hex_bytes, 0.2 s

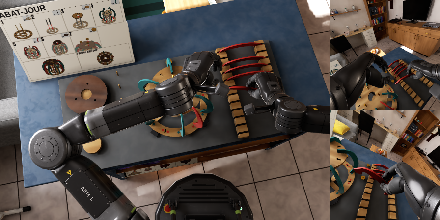R 273 965 337, -17 97 17, 0 -17 99, 0, tips 15 39 124, 24 53 125, 7 54 125, -10 42 56, -22 41 51. L 134 811 327, 48 87 6, -11 13 -99, 20, tips 15 -29 124, 24 -64 125, 7 -64 125, -10 -40 66, -22 -39 59. Base. Camera 1165, -1 96 27, 100 1 0

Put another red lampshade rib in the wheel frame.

98979575E7D5AE6989FFF8008008008008008008008008007FB8097F37FB80C7F1800800800800800800CA7800800800800800800800800800800800800800800800800800800
